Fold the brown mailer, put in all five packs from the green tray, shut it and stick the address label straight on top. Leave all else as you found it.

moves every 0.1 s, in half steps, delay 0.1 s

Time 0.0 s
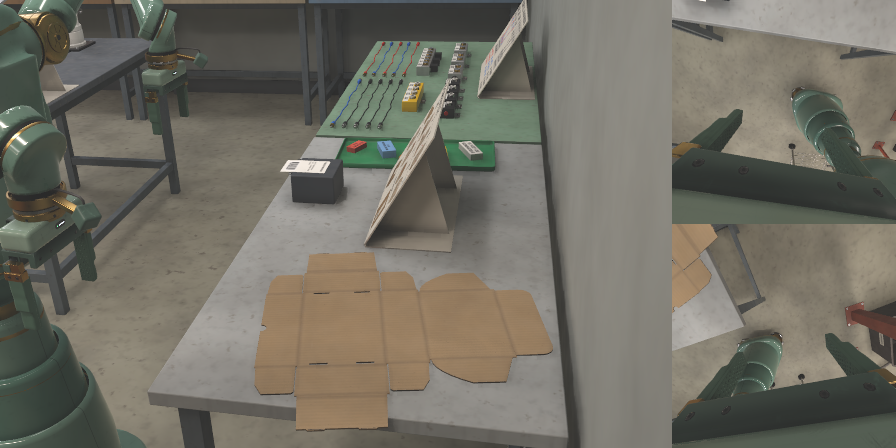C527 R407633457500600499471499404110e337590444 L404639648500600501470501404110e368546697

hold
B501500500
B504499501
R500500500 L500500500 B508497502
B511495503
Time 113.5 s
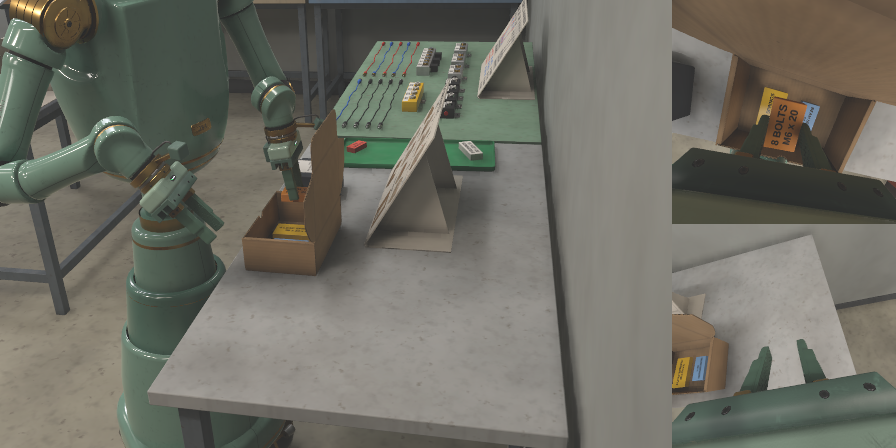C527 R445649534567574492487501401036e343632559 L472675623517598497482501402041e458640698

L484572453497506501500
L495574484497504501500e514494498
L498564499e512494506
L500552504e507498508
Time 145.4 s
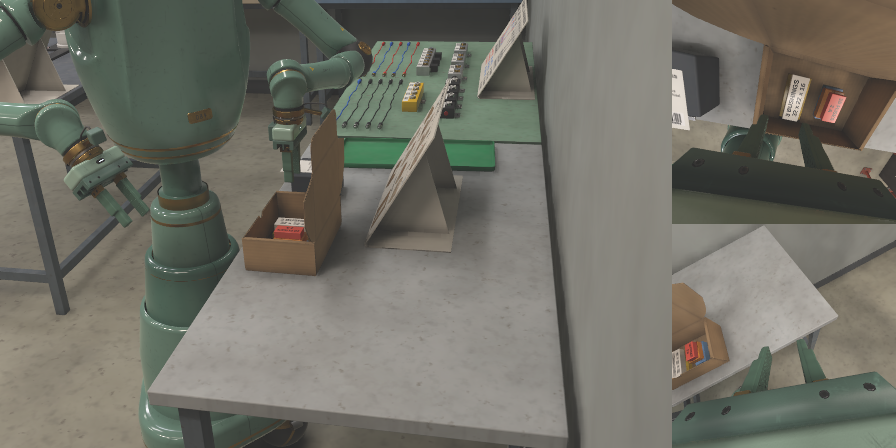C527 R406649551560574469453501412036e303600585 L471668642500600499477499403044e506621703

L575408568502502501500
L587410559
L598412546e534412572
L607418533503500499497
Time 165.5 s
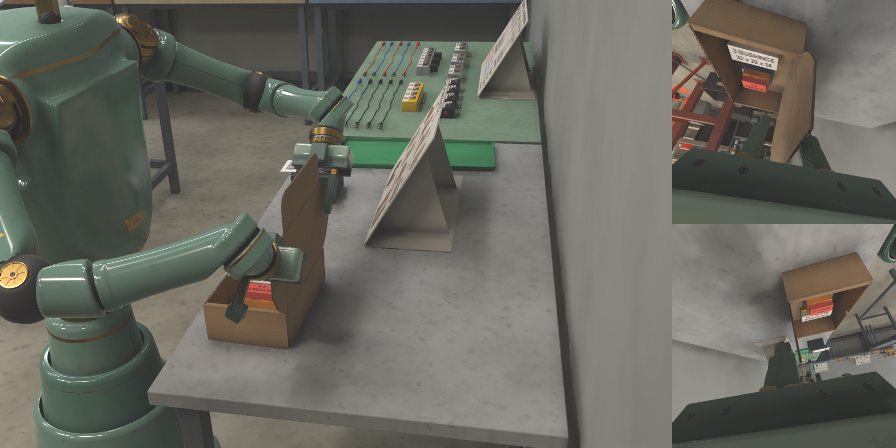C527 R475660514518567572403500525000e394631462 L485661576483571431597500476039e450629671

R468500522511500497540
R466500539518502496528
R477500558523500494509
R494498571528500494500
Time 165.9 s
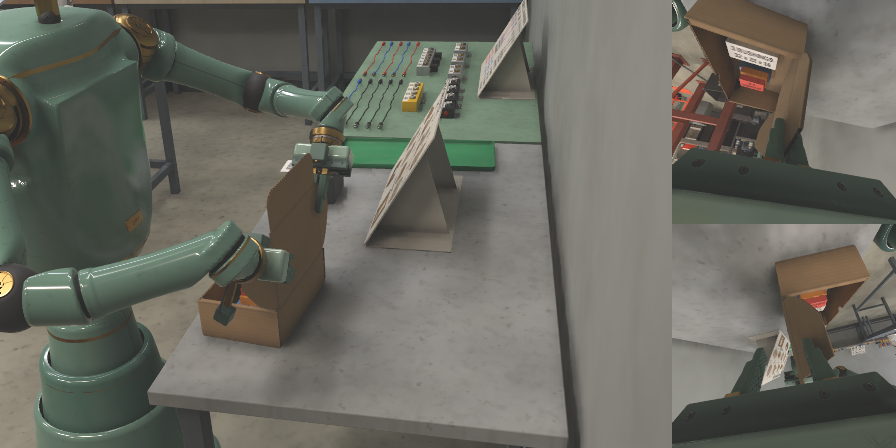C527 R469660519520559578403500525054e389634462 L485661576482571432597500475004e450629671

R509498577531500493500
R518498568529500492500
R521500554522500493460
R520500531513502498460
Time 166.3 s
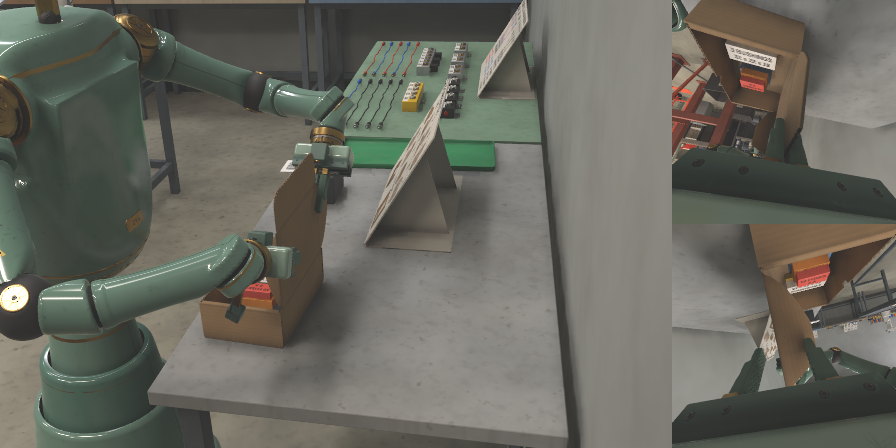C527 R472660534521541589403500524054e389642468 L485661576482571432597500475003e450629671

R516500508504502500460
R510500498501502498485
hold
hold
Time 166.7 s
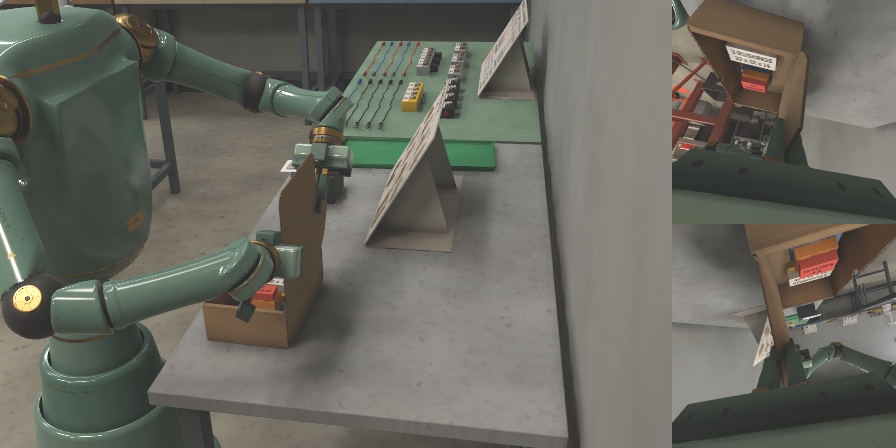C527 R474660536522538590403500524009e391644472 L485661576483571431597500476003e450629671

hold
hold
L498498499500500500521
hold
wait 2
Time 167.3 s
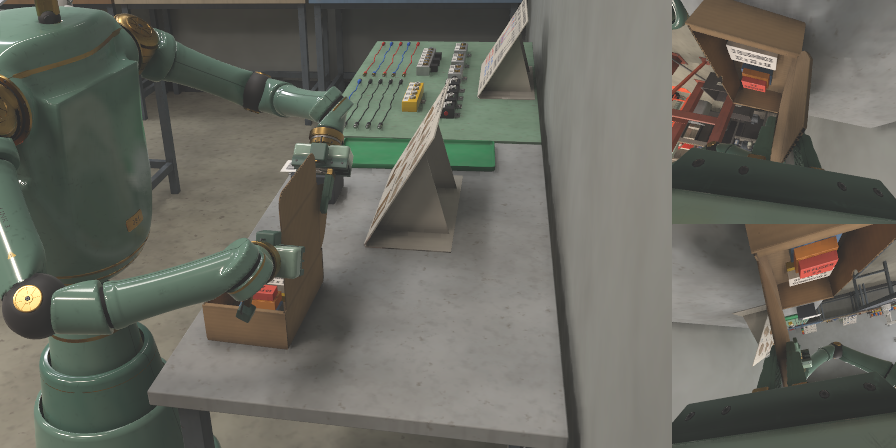C527 R474660536522537590403500524009e391644472 L485661576483571431597500476024e450629671

L501492512
L505478530499498497500
L509460548
L513444561
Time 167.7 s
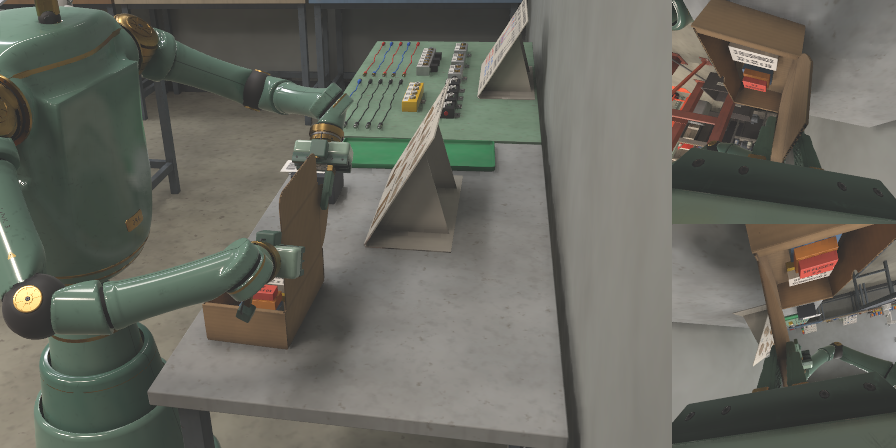C527 R475660536522537590403500524008e391644472 L485659579484571431597499476024e449628673

L523444564501500498497e492470537
L536458561
L537496542500502500490
L528546512
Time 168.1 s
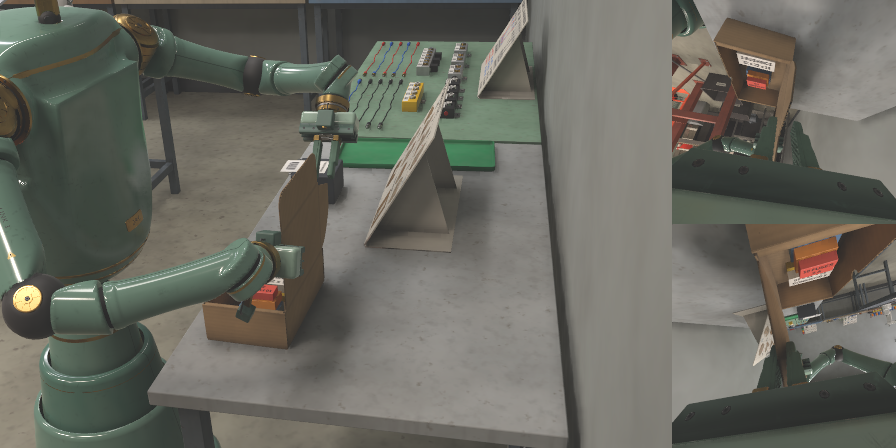C527 R474660536522537590403500524008e391644472 L489650590485571431597498477021e448622680

L502568492496500503500
L472552490489498503500
L449544480485500503528
L451514463478500504500
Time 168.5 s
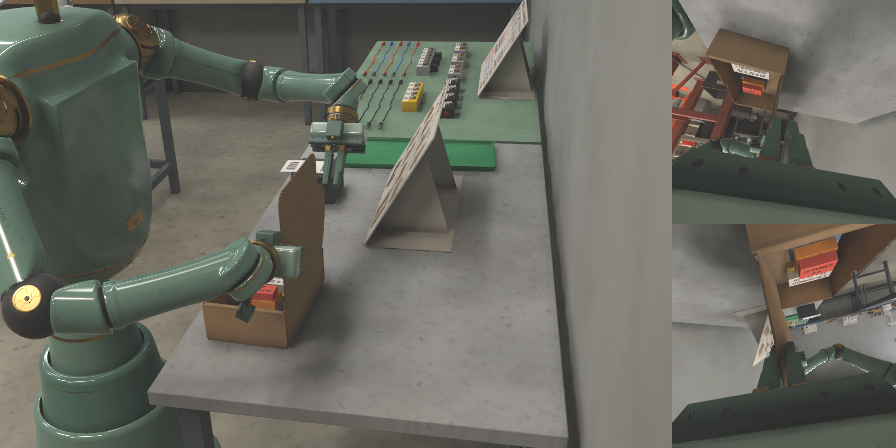C527 R474660536522538590403500524009e391644472 L491658593484568428597499477010e446626680

L458504446471500508535
L467500433467502507500
L480498431467500507500
L492498437472500506500
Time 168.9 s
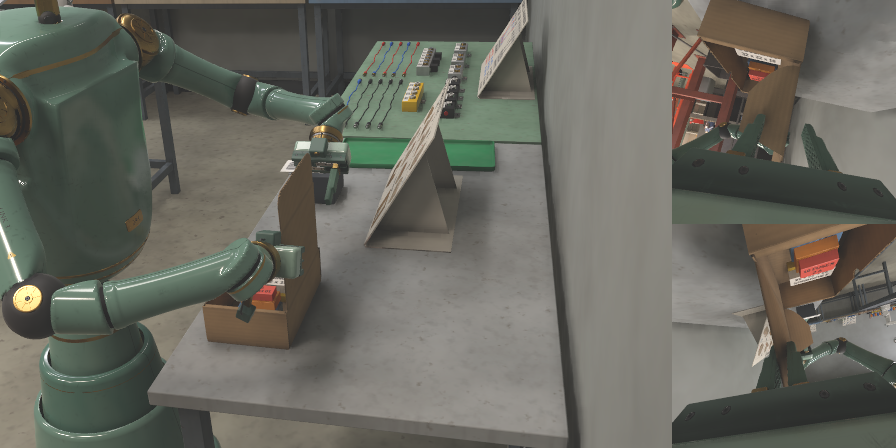C527 R474660536522538590403500523010e391644472 L483660583481551416597498476052e441635679

L503498456482500504460
L508498475490500502460
L509498491496498500460
hold
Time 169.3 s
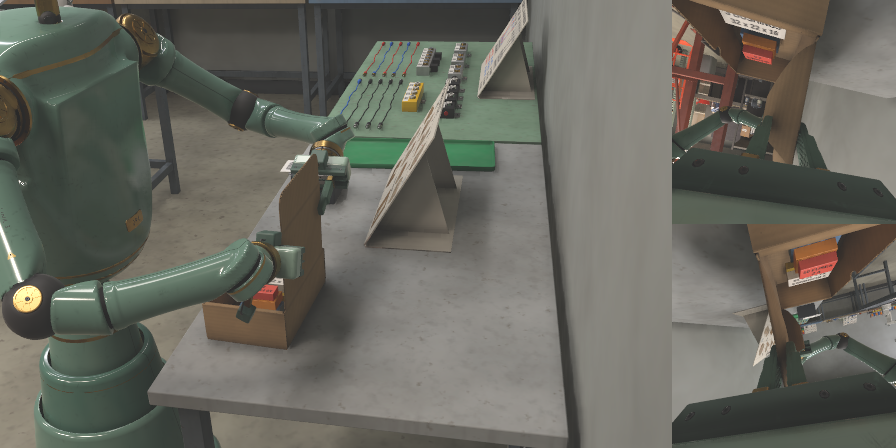C527 R475660536522537590403500524009e391644472 L483660573479538410597498476019e441640672

L500500500500500500500
L498500499500500500497
hold
hold
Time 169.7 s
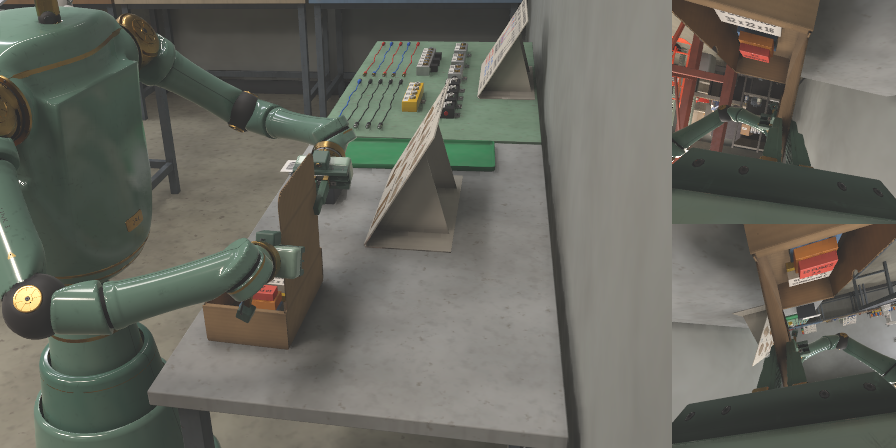C527 R474660536522538590403500523009e391644472 L483660573479537410597498477007e441641671

hold
R492500503497502492500e485512503 L492500503498498490500
R483500507495500479500 L483502507495498479500
R470502509493502467500 L474504511492498469500
R464506508490502459500 L467506512490498459500
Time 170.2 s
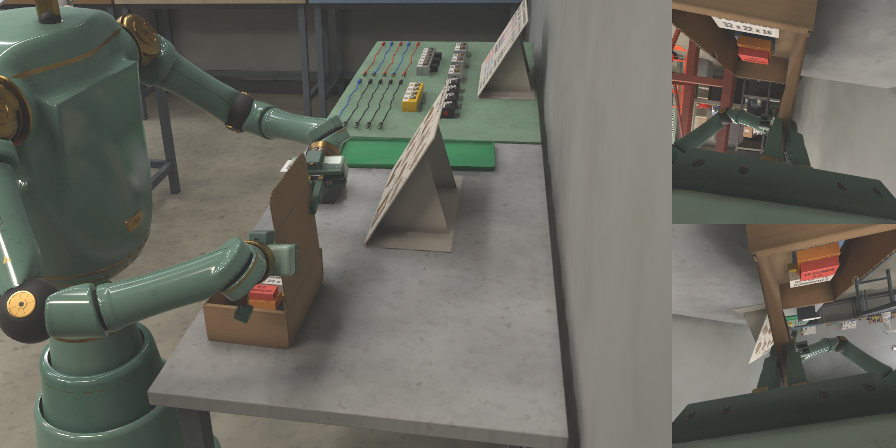C527 R472660537525538589403511523009e389646472 L481660574482537409596488476007e439642673

R461510509489502456500 L464510513490498454500e439530527
R464514508488502453500 L466514514488496453500e433532524
R462518507489502452500 L467518512489496452500e431532520
R463520506491502452500 L467522512489496452500
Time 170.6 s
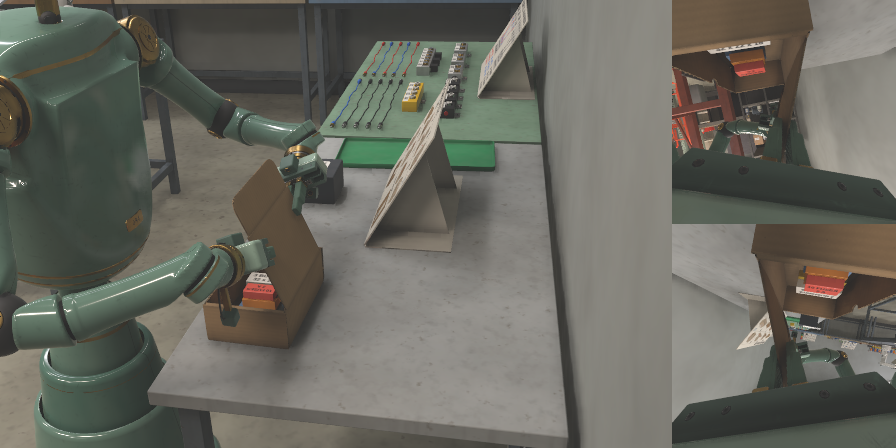C527 R464663539538535586413545520009e375652473 L473663576494533406586454478007e427647679

R468524506490500454500 L472524510488496453500
R470524505491500457500 L477524510488498458500
R476522503493502465500 L482522509489498465500
R484518501495502475500 L489516508492496473500
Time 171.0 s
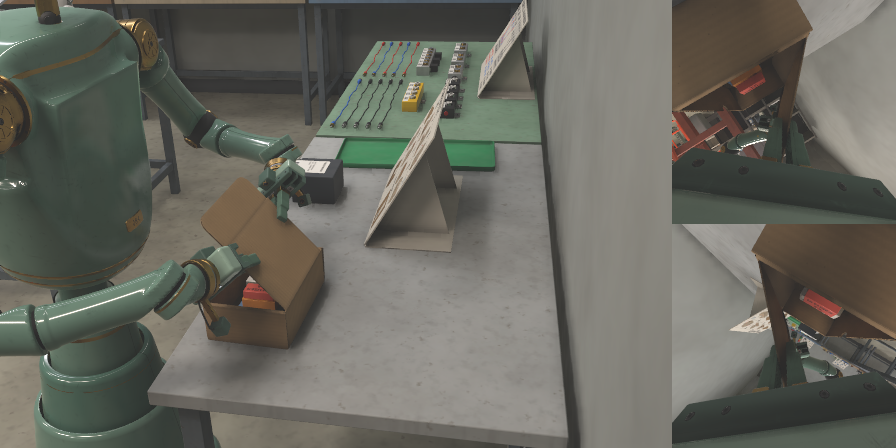C527 R458668541548527584433572516008e362658479 L466668577503526404566427482007e413654680

R491510500498500487500 L496508507
R496502498500500496500
L504498505498498499500
hold
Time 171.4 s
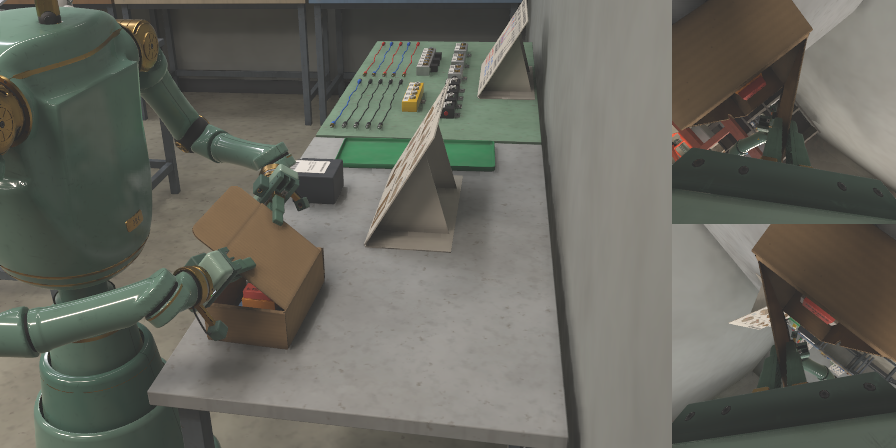C527 R456669541551524583440578514008e357660483 L465670577505524403560421484007e407656679

hold
R500500500500500500500
hold
L503498504
hold
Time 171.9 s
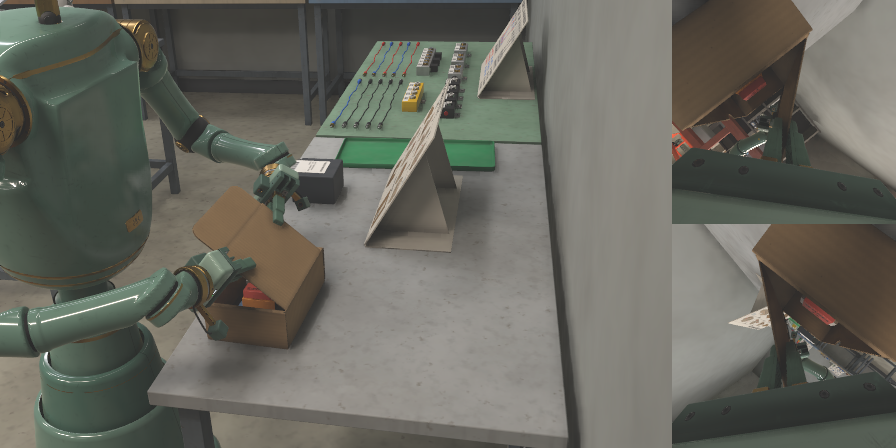C527 R456669541551524583440579514008e357660483 L465670578505524403559421484007e408656679

R500500500500500500500
hold
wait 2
R498498499500500500522
hold
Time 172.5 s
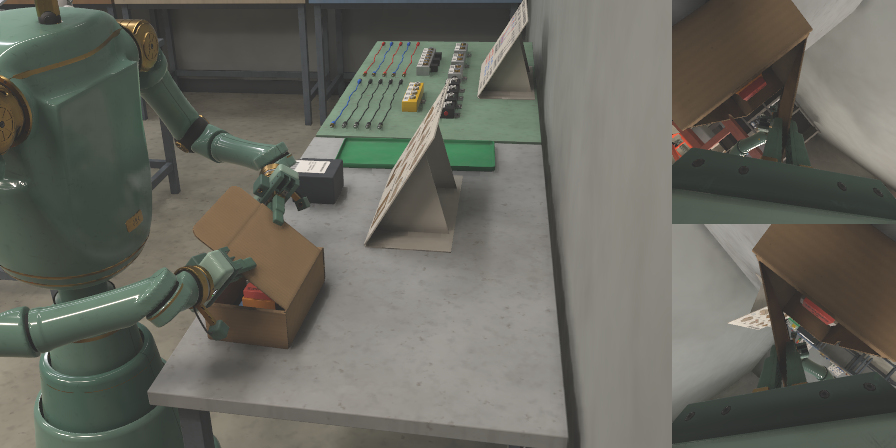C527 R456670541550525583440579513008e357660483 L465670578505524403559421484007e407656680

hold
hold
R499500502500500500504
R496500487503500499500
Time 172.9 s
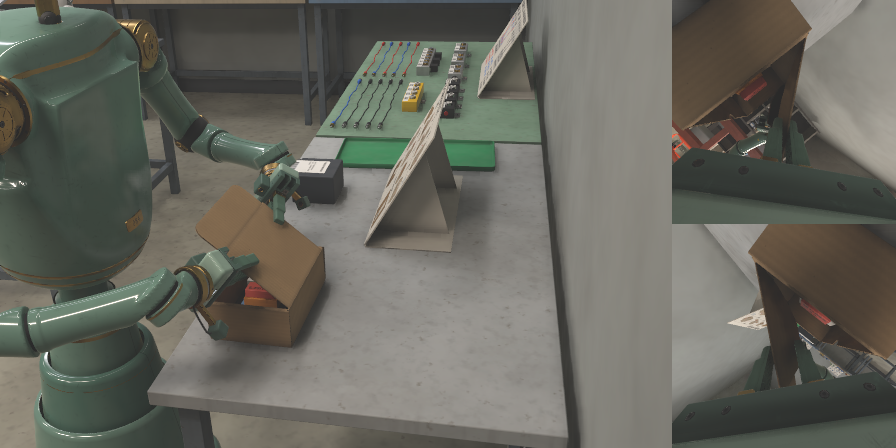C527 R456669541550525583440579513035e357660482 L465670578506524403560421485007e407656680

R488502462
R484498440503498499500
R483490428500494500500
R491466448498474504500
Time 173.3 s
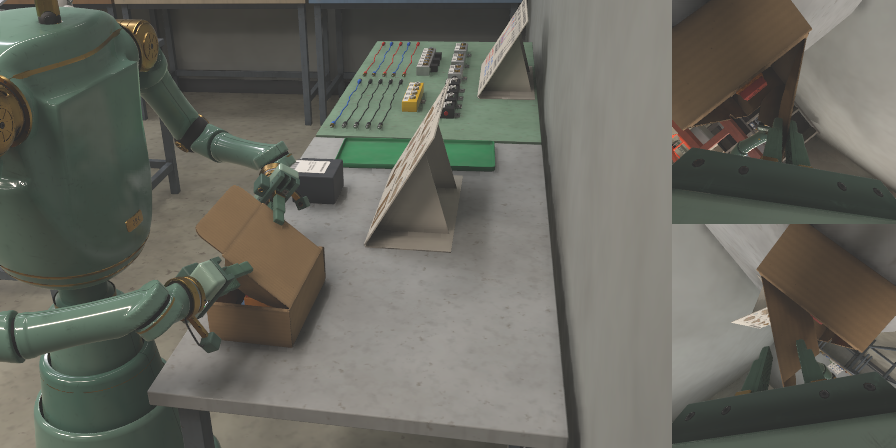C527 R454669534550523584440579514034e354658479 L465670578506524403560421485007e407656680

R498434483496446507503
R497420510485430508500
R488422519469426507500e635430458
R478436525453432503500
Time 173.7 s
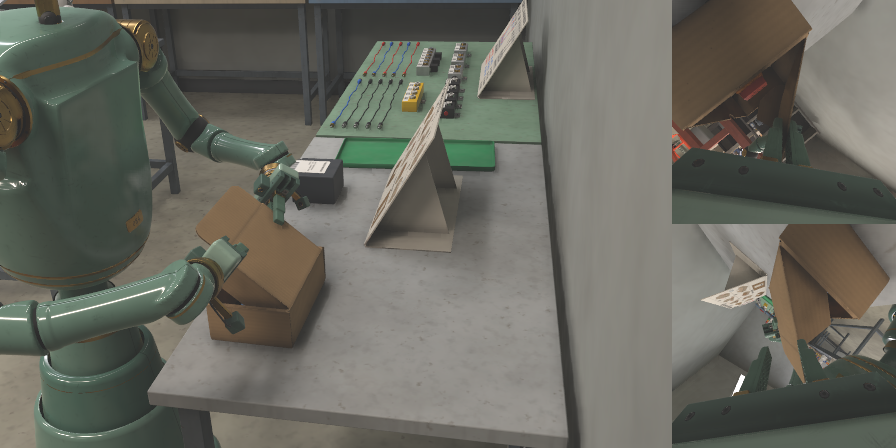C527 R452656528513532594437575483037e370647467 L465670578506524403560421484007e407656680

R472454533441442496500
R468470544433454490500
R471482555428464483503
R478492568425474475500e602442538
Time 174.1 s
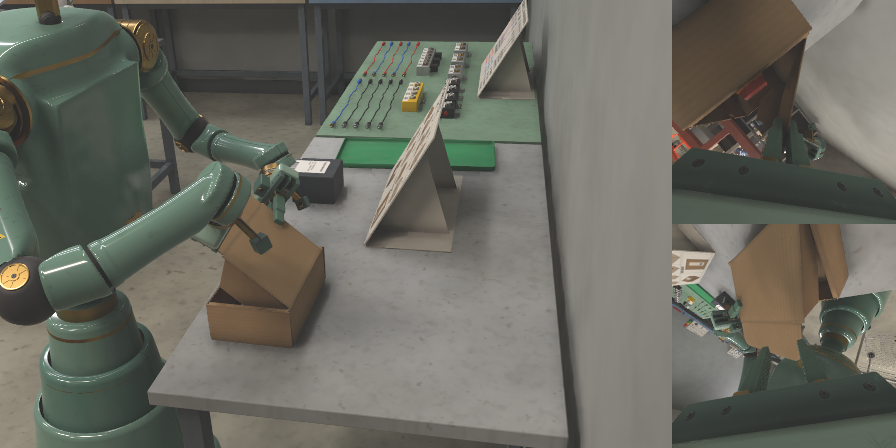C527 R447648535483565574453560436037e394632463 L465670578506524403560421484007e407656680

R489500578426482468500e610442562
R499504588430490461500e617434586
R509504591436496458500e614422609
R508510579450498462500e589432610
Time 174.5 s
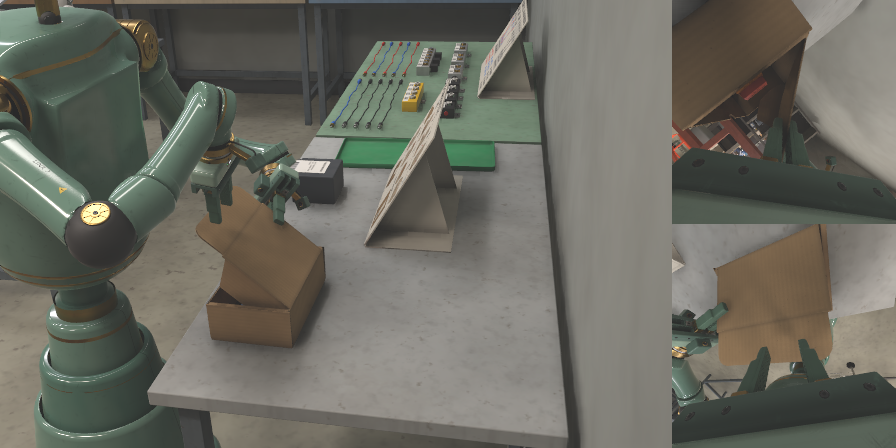C527 R445648553498598520475519405040e418618475 L465670578506524403560421485007e407656680

R500520561463500472500e558456596
R484536539480500483500
R468550522493500492500
R462560512
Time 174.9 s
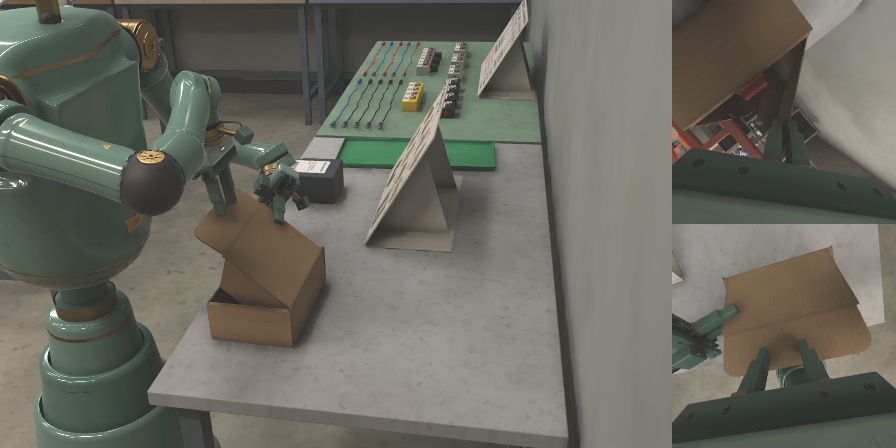C527 R445652564516599496477500403041e432608495 L465670578506524403560421484007e407656680

R464564508e484558505
R482564504e479562501
R508558497e477556497
R527546492e477546492
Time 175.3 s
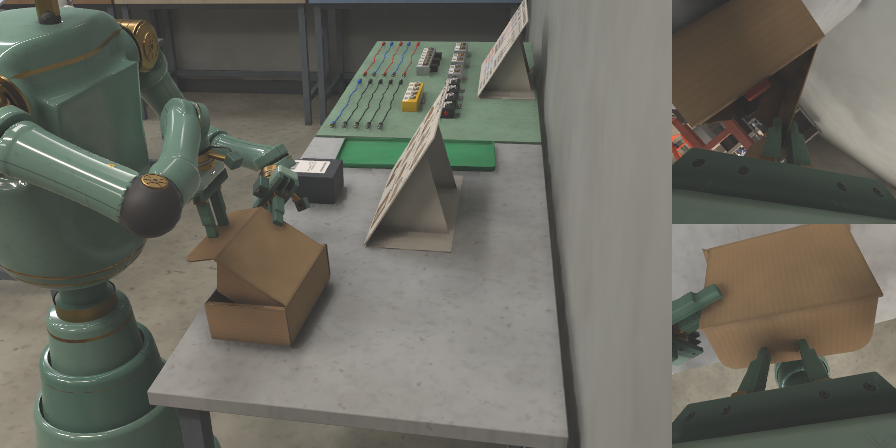C527 R440666566518598495477500403040e430618497 L465671578506524403558420484009e407656679

R535532489e480536492
R527522492
R512512495
hold
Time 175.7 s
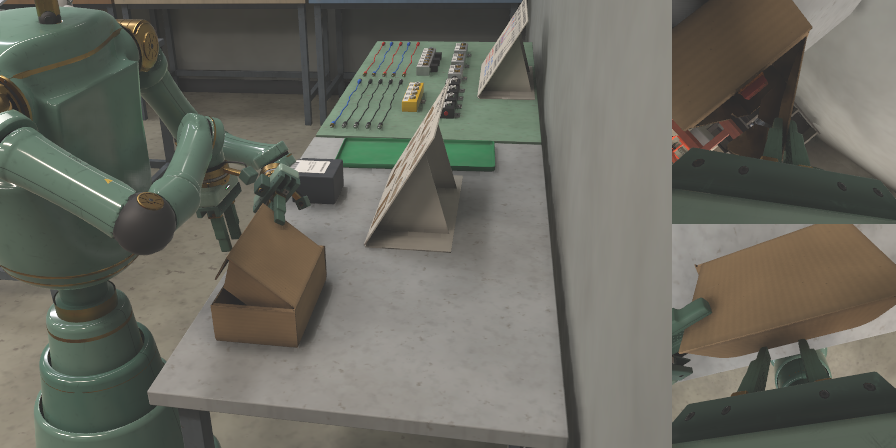C527 R446672565517598495477499403040e426625496 L466670578507524403559421485006e407656680

hold
R504502497
R513504489500496500500 L497502501498500499500
R520506479500492500500 L496504503498500495500
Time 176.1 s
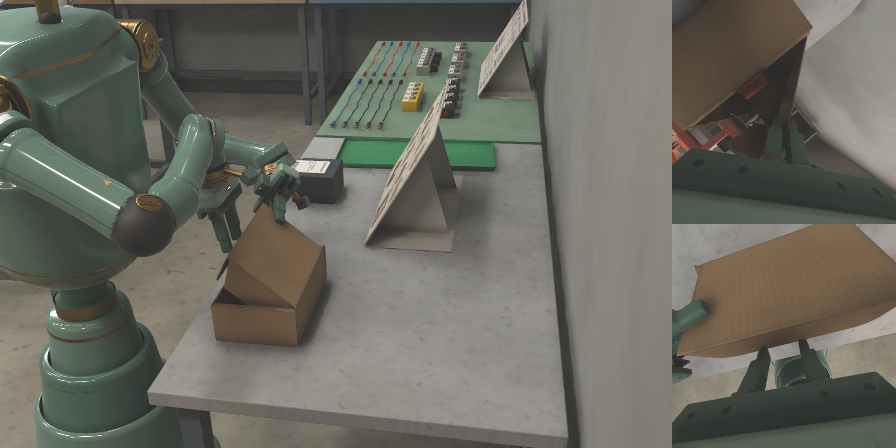C527 R446672564517598496478500403040e426626496 L466670578507524403559421485006e407656680

R511514483 L492510503498500487500
R501522494 L487516502497500480500
R496526500500500500500 L486520502496502478500
R494526499 L487520502496502478500
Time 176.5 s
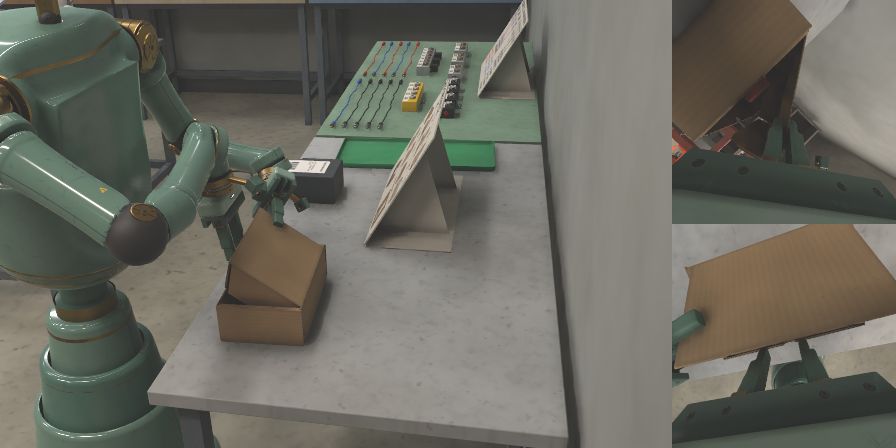C527 R448676562517598496481500402040e424628494 L465672579511521403551415487006e403657679

R494528499 L487522502496502478500
R491524500 L488522501498500478500
R487498500 L493514501498500486500
R484466501 L496506500
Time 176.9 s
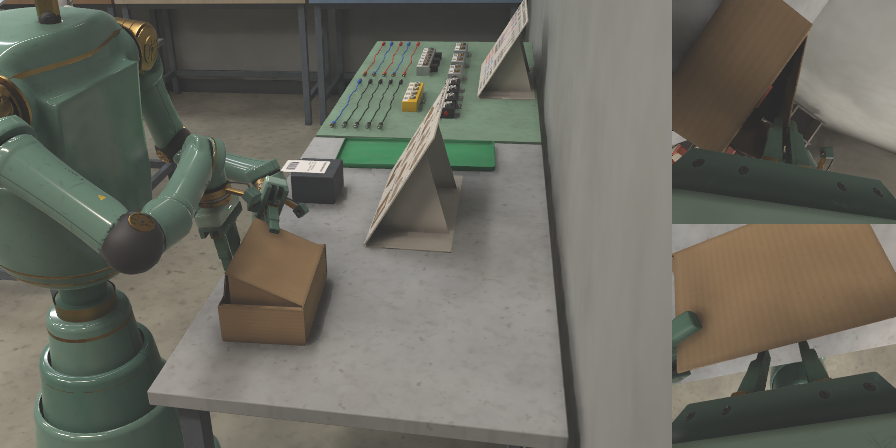C527 R445681562517599496481499402040e422632494 L463676579513516402537407490006e397661675

R490446502e519466499
R500440500e521462499
R520454497
R538474493
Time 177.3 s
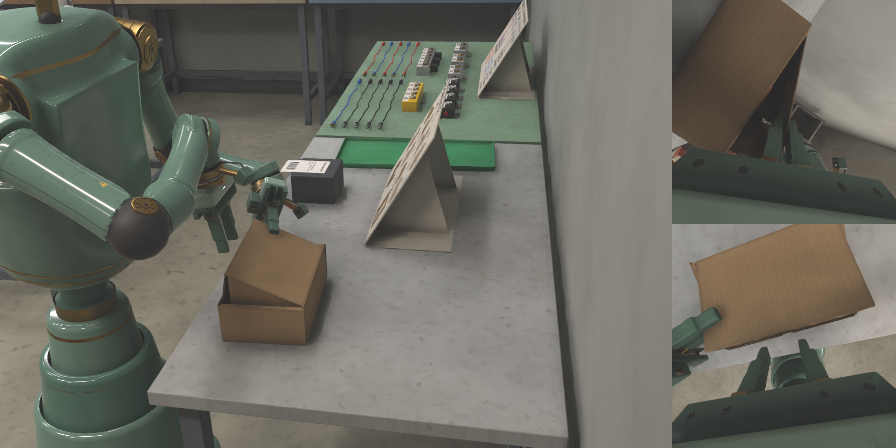C527 R445669562517598497481500402040e425625494 L463676579513515402536407490006e396661674

R548498491
R548516491 L497502501502502501524
R532526494
R515530497 L496500503500502500528
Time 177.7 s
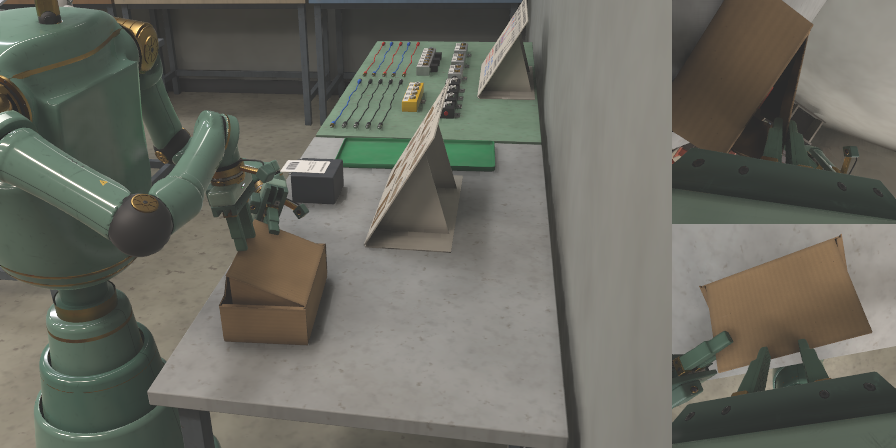C527 R453669561516599497481500402040e426624494 L463676579513516402536407490006e396661674

R503524499 L503498520
L508496540
L511496560
L514498568
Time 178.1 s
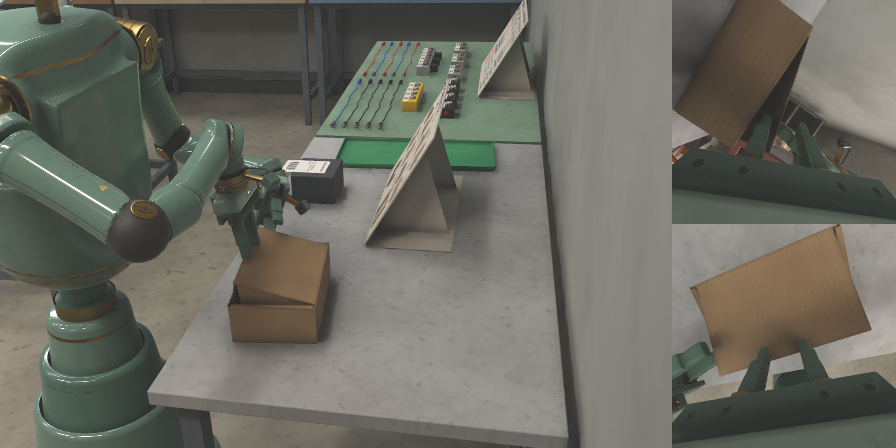C527 R455673560517599496481500402040e424627494 L464676585513516402536407490035e396659677

L511500560
L507500547
L504498527
hold
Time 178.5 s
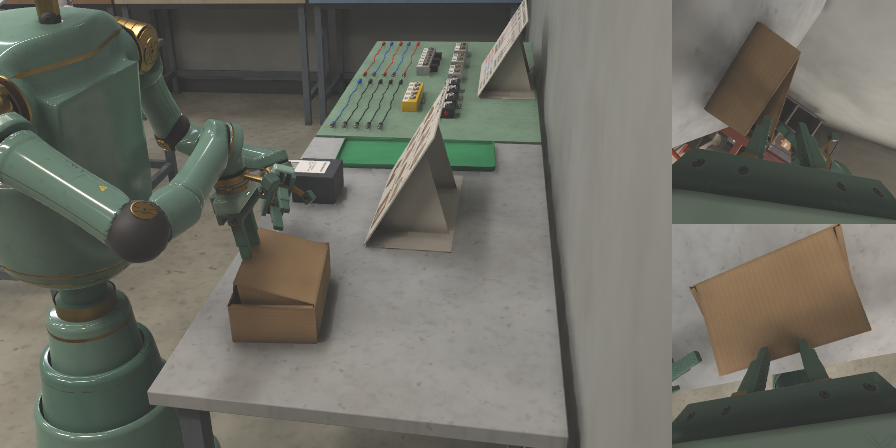C527 R455673560517599496481500402040e424627494 L466676597513516402536407490034e395656683

L500500500
hold
R498502499
R496514500
R493526501e488524505
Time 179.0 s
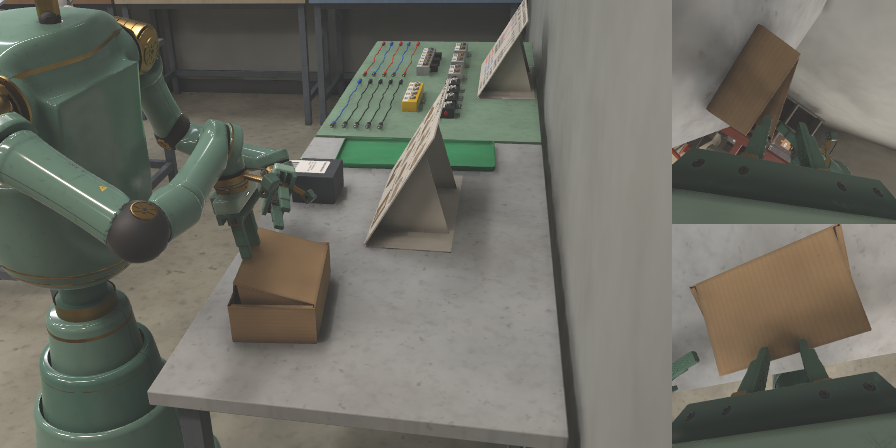C527 R455673560517598496481500402040e424627494 L466676597512516402536407490034e395655684

R492530503e487528504
R495528502e489522503
R496516503e492512503
hold
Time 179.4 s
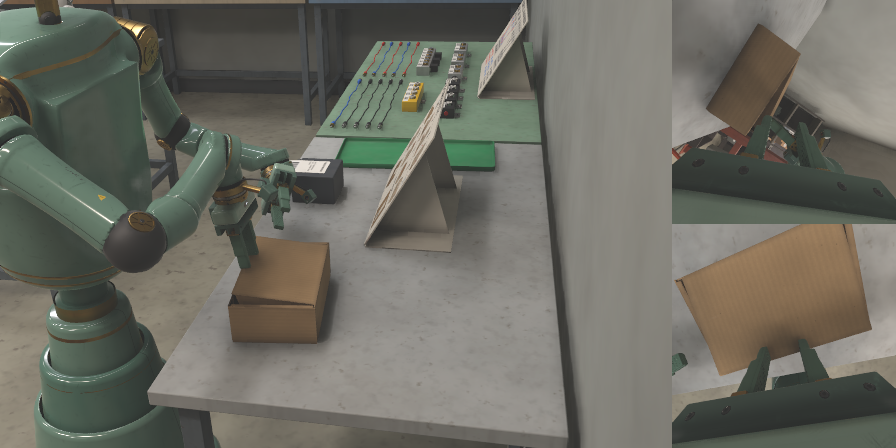C527 R454679561517599496481500402041e422632495 L466676597512516402536407490034e395655684

R500500500
hold
hold
R498504499
R498510499
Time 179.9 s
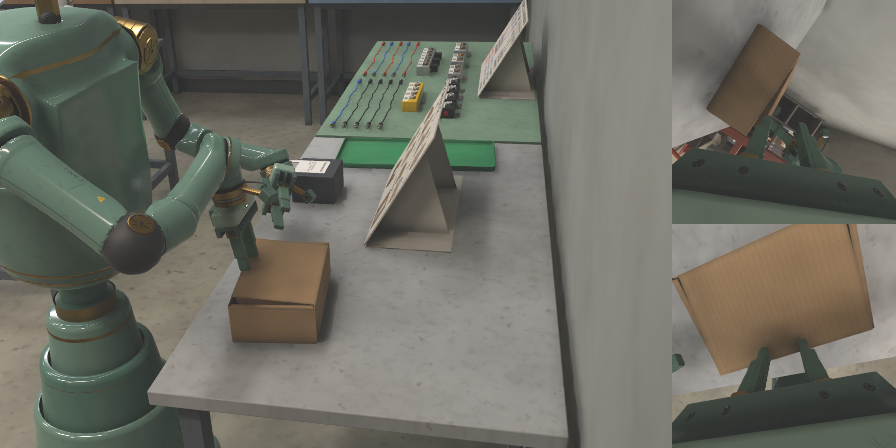C527 R454680561517599496481500402040e421632495 L466676597512516402536407490034e395655684

R500512500
R500512500
R500512500
R500512500
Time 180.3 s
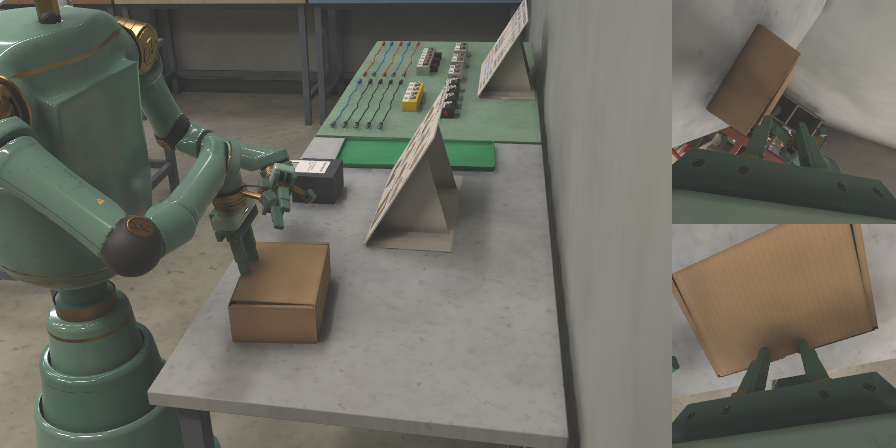C527 R454682561517599496481500402040e421634495 L466676597512516402536407490034e395655684

R500510500
R500510500
R500512500
R498510499
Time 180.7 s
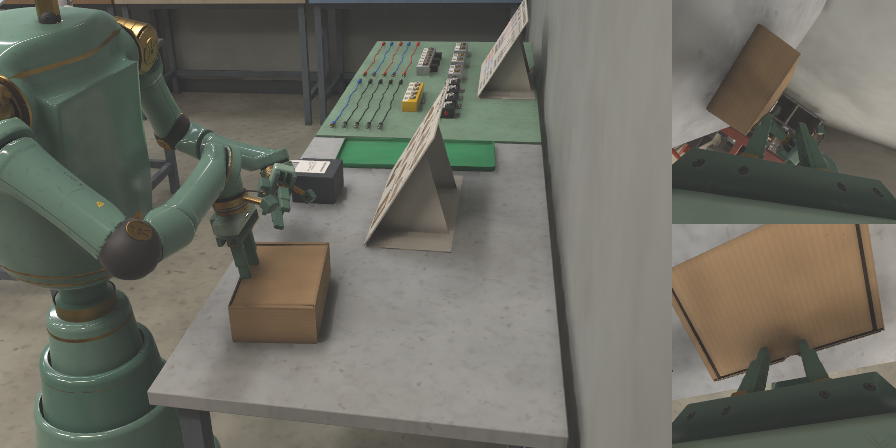C527 R454685561517599496481500402040e420635495 L466676597512516402536407490034e395655684

R500500500
hold
R500500500
hold
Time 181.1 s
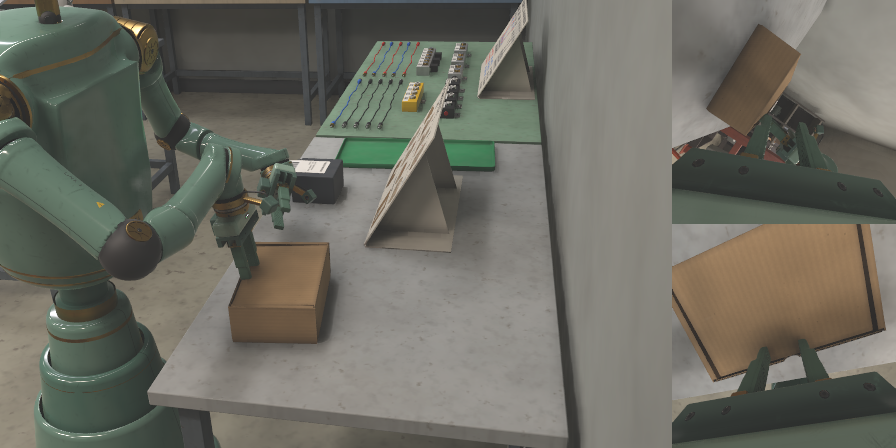C527 R454685561517599496481500402041e420635495 L466676597512516402536407490034e395655684

hold
hold
R498480499 L479498501503502495497
R498460499 L457496500506504492500
R498452499 L433494499511506488500
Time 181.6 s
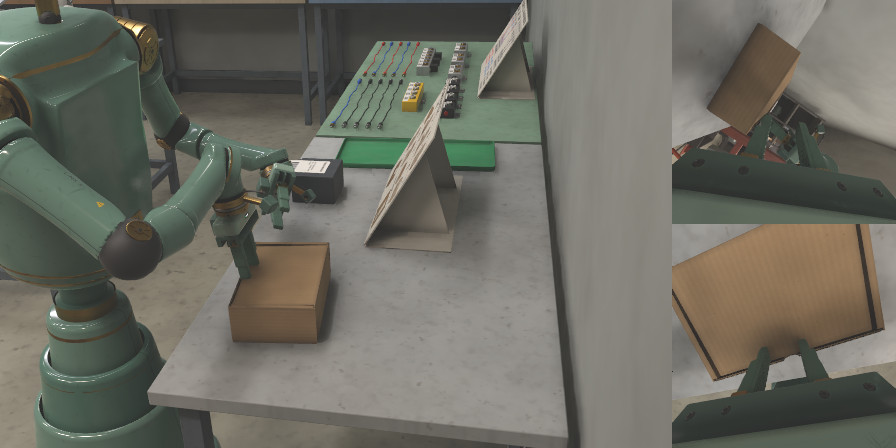C527 R453685561517599496481500402040e420634495 L466676597512516402535407489034e394655684

R500456500 L421494499513506484497
R500474500 L430494500510506485500
L448494500507504490500
R500498500 L473498500
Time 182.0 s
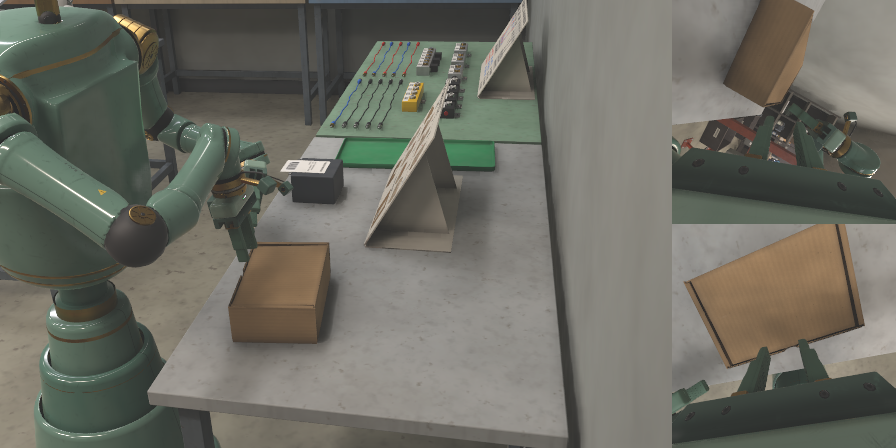C527 R454675561517598497481500402040e423629494 L451675597511522403525405481028e383650689

L491500500501502498500
hold
hold
hold
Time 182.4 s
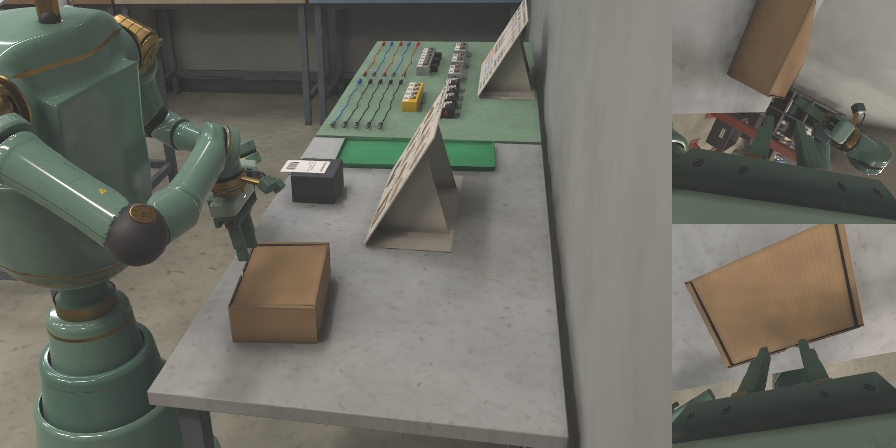C527 R454675561517599496481500402040e424628494 L446674597510524403522405478028e381649690

hold
hold
R499500502
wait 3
B501502503
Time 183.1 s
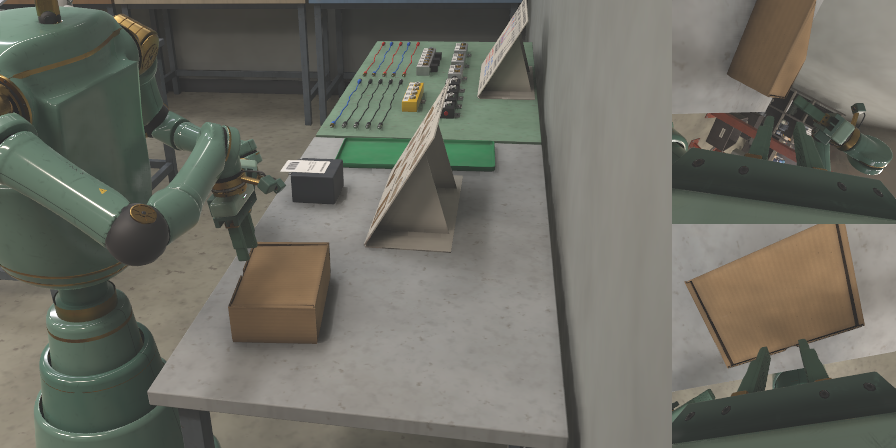C527 R454675561517599496481500402040e424628494 L446674597510524403522405478028e381649690

B502509512
B504519525
B506530537
B507539549
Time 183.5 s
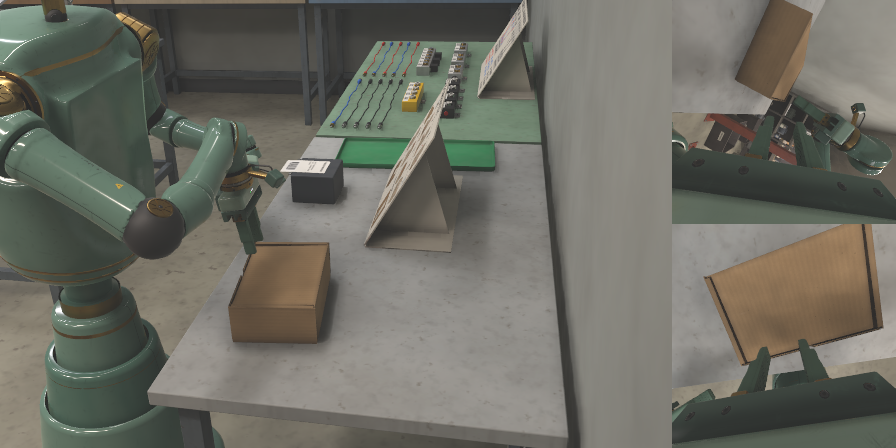C527 R457675571517598498486500401040e429628500 L448674606515524404523405479028e379649695

B508546558
B509551566
B510556571
B510558573
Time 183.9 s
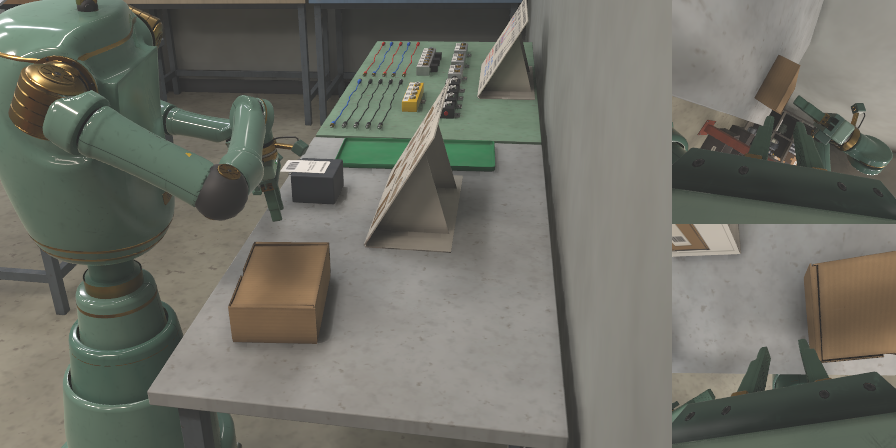C527 R465675602517599500502500400040e449628531 L450674636529524408526405483028e367649714

B510558574
B509556571
B508551565
B508545558
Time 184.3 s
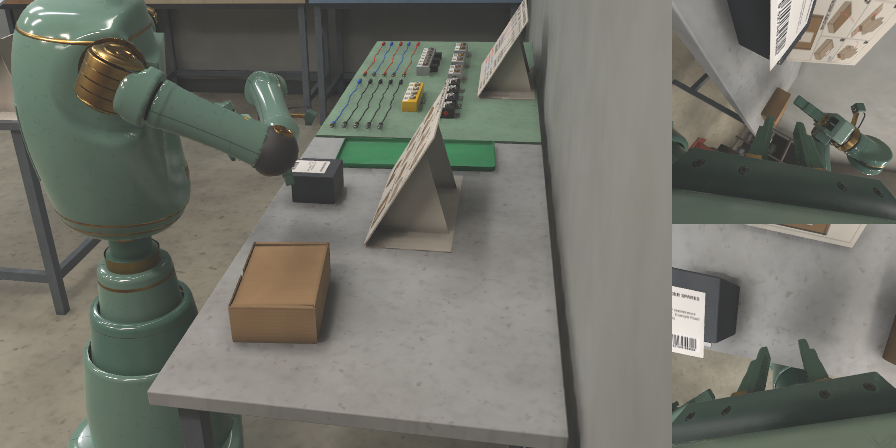C527 R467675653517599504526500403040e467628574 L445674682551524417529405490028e348649735

B507537547
L500498496 B506529537
B504519524
B502508510
